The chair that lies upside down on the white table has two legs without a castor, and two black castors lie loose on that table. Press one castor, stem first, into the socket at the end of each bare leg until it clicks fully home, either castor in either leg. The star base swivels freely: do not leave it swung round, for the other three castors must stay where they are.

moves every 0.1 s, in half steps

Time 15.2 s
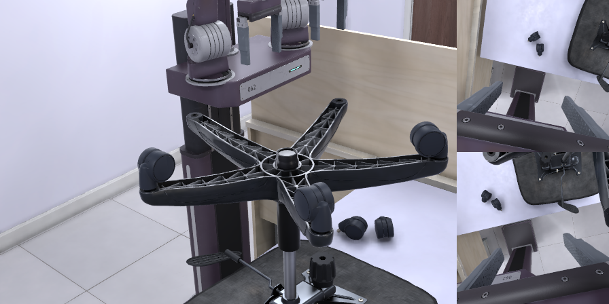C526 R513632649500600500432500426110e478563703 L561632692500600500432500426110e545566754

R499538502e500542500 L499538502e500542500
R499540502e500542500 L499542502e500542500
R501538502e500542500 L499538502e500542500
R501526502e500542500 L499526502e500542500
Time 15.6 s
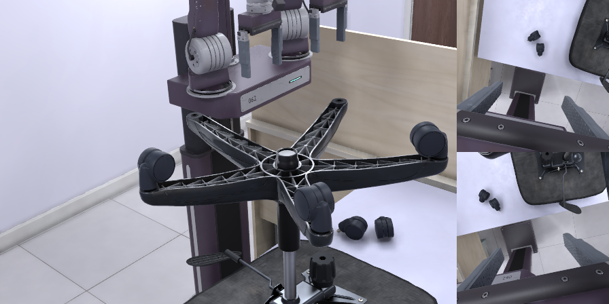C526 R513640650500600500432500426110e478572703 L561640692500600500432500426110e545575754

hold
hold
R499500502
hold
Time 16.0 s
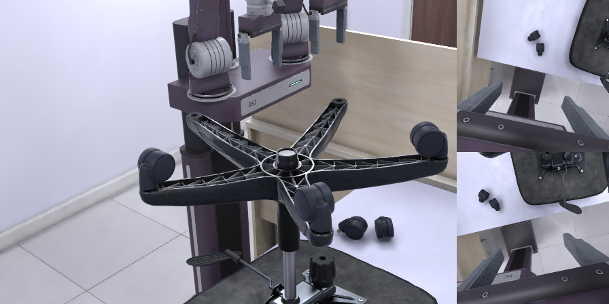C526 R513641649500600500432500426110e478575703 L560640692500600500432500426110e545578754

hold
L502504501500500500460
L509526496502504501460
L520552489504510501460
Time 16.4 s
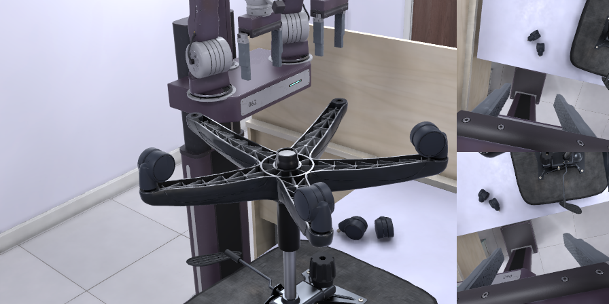C526 R513641650500600500432500426110e478575703 L562644691500600501431501428070e545578753

L530576481506516500478
L535592479508518500500
L536600477508520500500
L537604477506520500500
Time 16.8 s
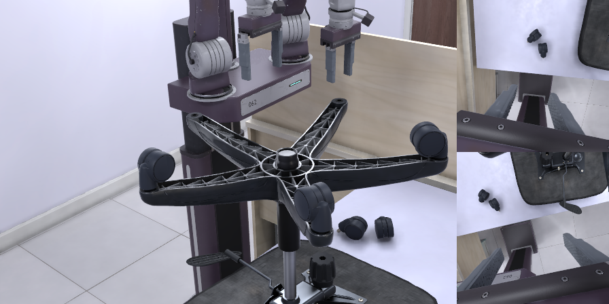C526 R513641649500600500432500426110e478575703 L569664686499600508422504438058e550583742

L536604481504520499500
L536602483502522501500
L534602482502522501500
L534604482502520499500
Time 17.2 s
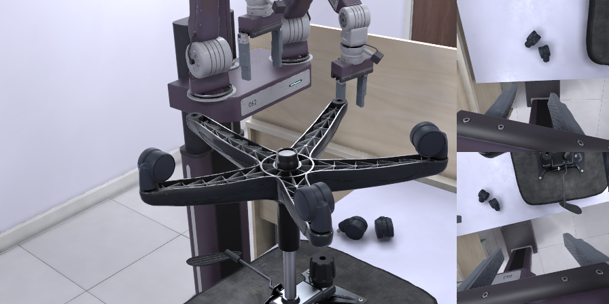C526 R513641649500600500432500426110e478575703 L576686682500599511413506451058e555592731

L535606485501520498500
L535606487501522498500
L534604489501522498500
L534604489498520499500
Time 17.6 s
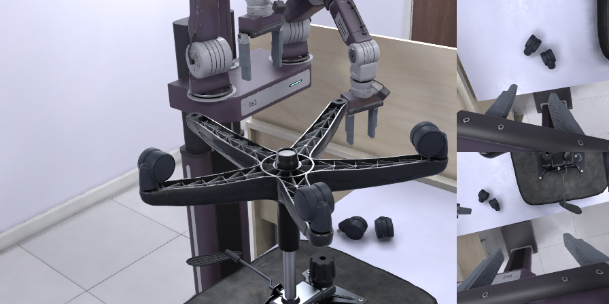C526 R513641649500600500432500426110e478575703 L583709679502599513407507465058e561604720

L534606491496520499500
L531606492497522497500
L531606492497522497500
L533606493495522496500
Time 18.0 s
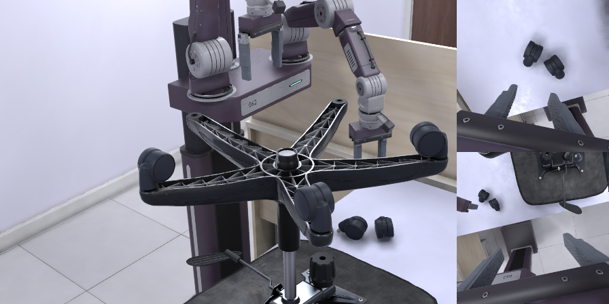C526 R513641649500600500432500426110e478575703 L590732677504599512402507480058e567620713

L533606495495522496500
L530604496492522498500
L526596497492520498500
L523584498493518496500
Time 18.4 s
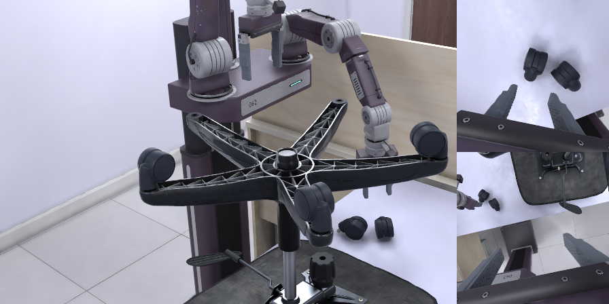C526 R513641649500600500432500426110e478575703 L596754677506599508400507494058e572638711

L519564499493514496500
L513546499495510496500
L506524500497506497500
L502508501
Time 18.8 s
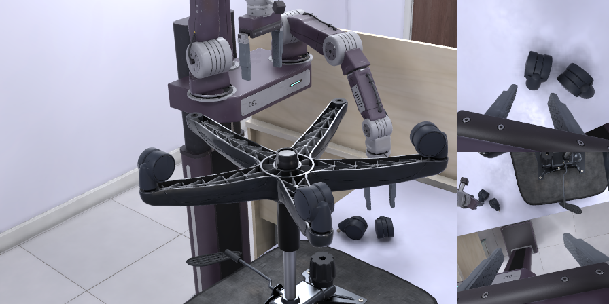C526 R513641649500600500432500426110e478575703 L599762676509599505400509501058e573647711

hold
hold
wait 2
L499496502
hold
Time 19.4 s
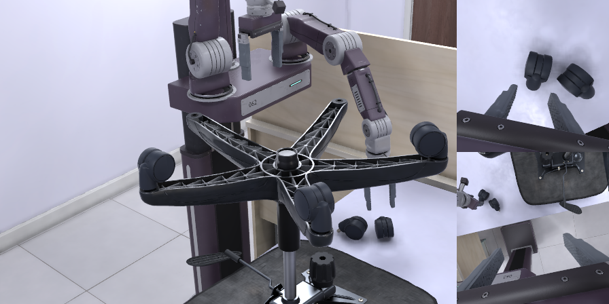C526 R513641649500600500432500426110e478575703 L599762676509599505400509501058e573647711

hold
hold
L501510502
L503524505
L503538505498500499500
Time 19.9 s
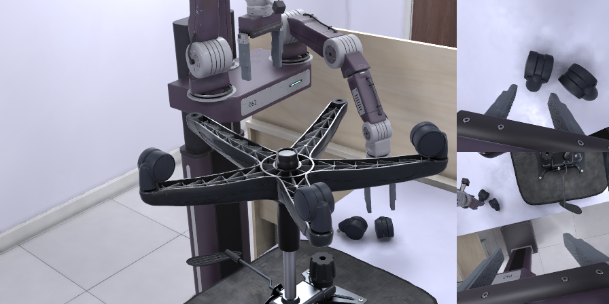C526 R513641649500600500432500426110e478575703 L599766677509599505400509501058e573649711

L503542503
L503538503499500498500
L501528504
L499516502
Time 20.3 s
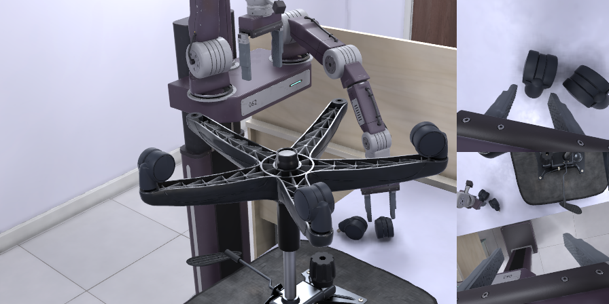C526 R513641649500600500432500426110e478575703 L599773677510599505400510500058e573657712

L500508500
hold
hold
L501498502
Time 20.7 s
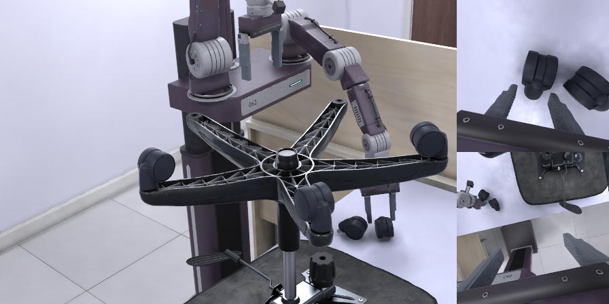C526 R513641649500600500432500426110e478575703 L600774677510599504400510501058e573659712

L501498502500500500460
L499498502500500500460
L498500501500500500460
L499498502500500500471
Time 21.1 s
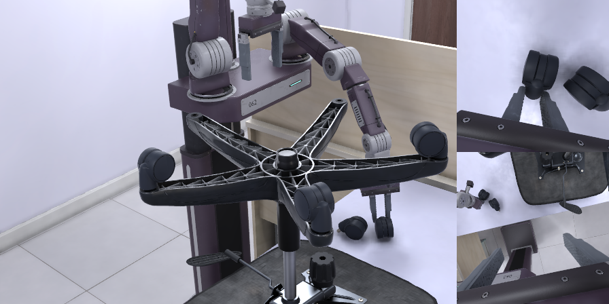C526 R513641649500600500432500426110e478575703 L600774677510599505400510501029e573659712

hold
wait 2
L499484502
L498468499
L499446496498500501500
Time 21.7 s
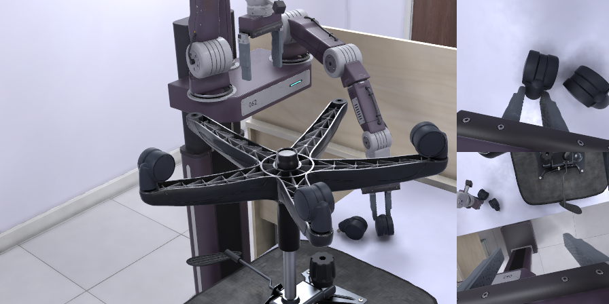C526 R513641649500600500432500426110e478575703 L600771677510599504400510500029e573655711

L499428489
L498410477496502501500
L496400463493504502500
L493396457489504503500
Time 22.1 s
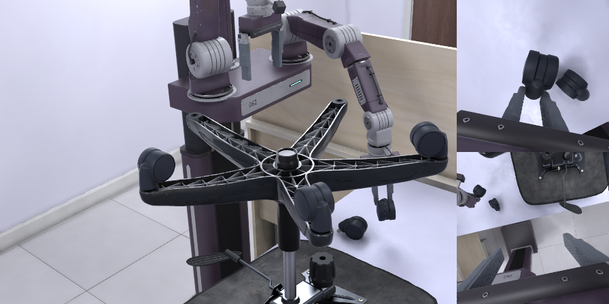C526 R513641649500600500432500426110e478575703 L599753672509600500400509502029e573640711

L492396454488502505500
L490396454488504505500
L488396453486504504500
L486396454486504504500
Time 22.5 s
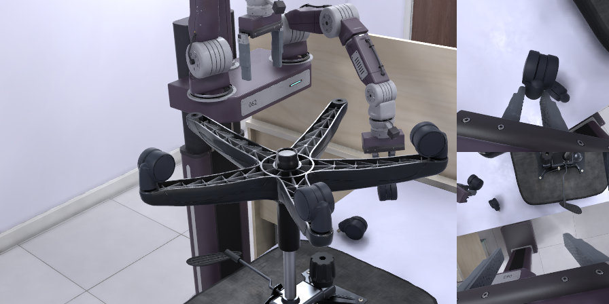C526 R513641649500600500432500426110e478575703 L597732661506599491400507504029e570625713

L485394456486504504500
L485394458486504504500
L485394458484504504500
L486394461482504503500
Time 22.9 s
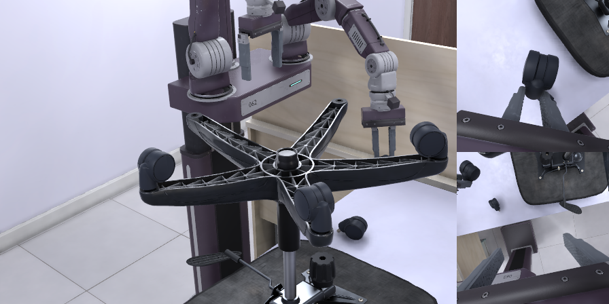C526 R513641649500600500432500426110e478575703 L594709652503598481400505506029e567614717

L486394461482504503500
L486392461483504501500
L487392463481504501500
L487392465479504500500
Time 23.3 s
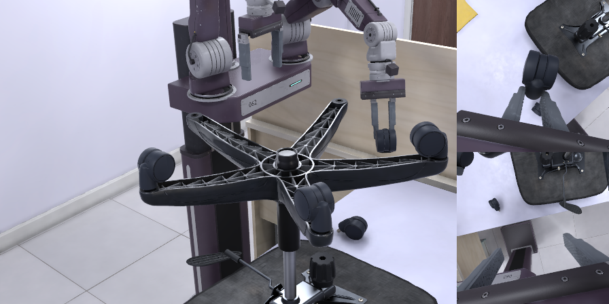C526 R513641649500600500432500426110e478575703 L592687643502595468400504508029e564605721

L485390465477504500500
L479390465477504500500
L472392467477506502500
L461396470478508504500
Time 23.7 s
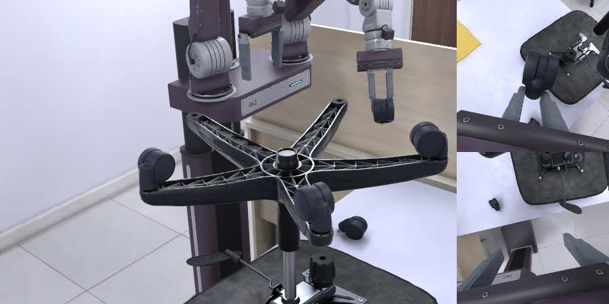C526 R513641649500600500432500426110e478575703 L587664635500588453401506511029e561598726

L449400473480510505500
L434408475481514507500
L423416479483518510500
L419432484487520511500
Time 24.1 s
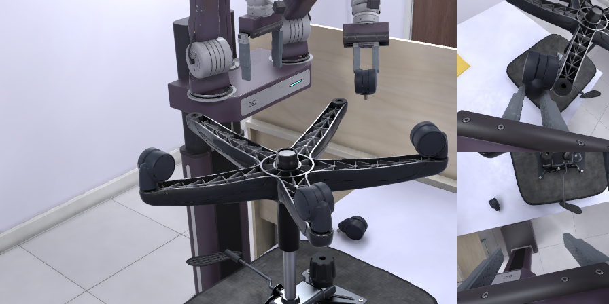C526 R513641649500600500432500426110e478575702 L574645630491581442402503520029e557594728

L423452487489520509500
L439480487492516506500
L457500490495512505500
L478506496
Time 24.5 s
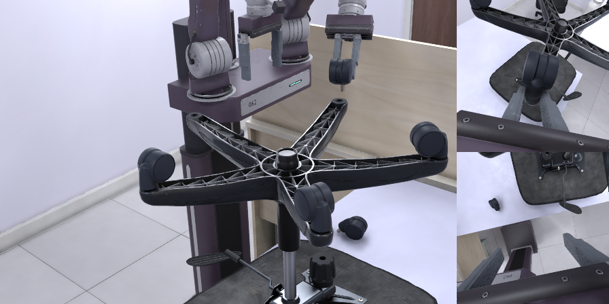C526 R513641649500600500432500426110e478575703 L561639626480577440405500531029e555594728

hold
hold
hold
L499496504
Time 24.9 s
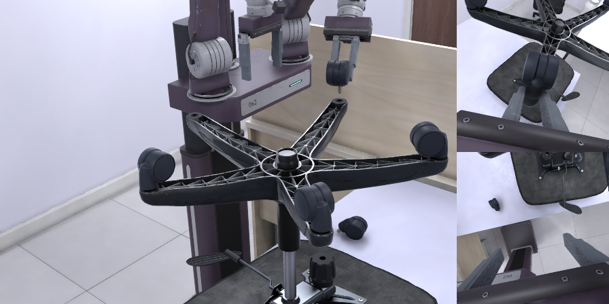C526 R513641649500600500432500426110e478575703 L560640626479577440405500532029e555594728

L499498504
L499504504
L499510504498500501500
L499514504
